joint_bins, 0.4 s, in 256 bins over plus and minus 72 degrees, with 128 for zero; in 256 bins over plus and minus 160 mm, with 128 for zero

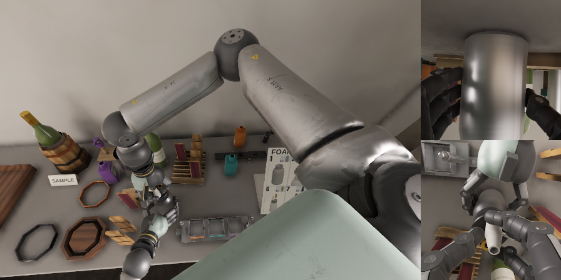R joints 97 11 -111 105 -70 1 110, 439 -12 198, 0 -1 -100, 30 96 -1, 25, tips 0 -17 144, 23 2 143, 0 26 147, -23 2 143. L joints 0 31 -61 104 19 -16 -71, 448 -18 66, 73 -56 -40, 61 79 1, 67, tips 0 45 145, 23 -39 146, 0 -39 146, -23 -37 146. Torso joints 843. Base. Head -30 50. Camera 121 -38 785, 55 -32 -77, -50 -87 0

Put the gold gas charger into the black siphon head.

128 128 128 128 128 128 128 76 128 126 128 128 135 129 128 127 128 128 136 129 128 128 128 128 128 128 128 105 128 128 128 128 128 128 128 128 128 128 128 128 128 128 128 128 128 128
